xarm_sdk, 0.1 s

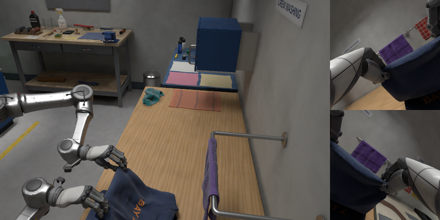R 705 -107 1016, 75 -3 -66, 66 -3 75, 5, tips 16 38 135, 27 58 135, 8 59 137, -11 54 131. L 712 87 1017, 75 -3 -66, -66 3 -75, 3, tips 17 -44 134, 20 -64 136, 6 -62 135, -11 -57 132. Base. Camera 980 -655 1749, -11 85 -51, 99 13 1
right.set_servo_cartesian([704.5, -107.1, 1015.8, 131.5, -0.2, 87.5])
right.set_gripper_position(41)
right.move_thumb(16.3, 37.6, 135.2)
right.move_index(27.1, 58.1, 134.9)
right.move_middle(7.8, 59.4, 137.0)
right.move_ring(-11.4, 53.7, 130.6)
left.set_servo_cartesian([711.5, 86.6, 1016.8, -131.6, 0.0, -92.4])
left.set_gripper_position(23)
left.move_thumb(17.5, -43.8, 133.8)
left.move_index(19.6, -63.8, 136.4)
left.move_middle(6.4, -61.8, 135.4)
left.move_ring(-11.3, -57.4, 131.7)
base.move(0.0, 0.0, 0.0)

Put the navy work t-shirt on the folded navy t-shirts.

right.set_servo_cartesian([687.6, -106.3, 994.1, 129.4, 0.0, 87.5])
right.set_gripper_position(0)
right.move_thumb(21.2, 76.2, 117.3)
right.move_index(22.0, 42.0, 126.9)
right.move_middle(6.2, 45.2, 130.3)
right.move_ring(-11.3, 51.0, 129.4)
left.set_servo_cartesian([694.6, 86.4, 995.2, -129.2, 0.0, -92.4])
left.set_gripper_position(0)
left.move_thumb(21.4, -75.7, 117.8)
left.move_index(21.1, -40.6, 126.8)
left.move_middle(5.8, -51.9, 131.0)
left.move_ring(-11.2, -55.8, 131.1)
base.move(-0.1, 0.0, 0.0)
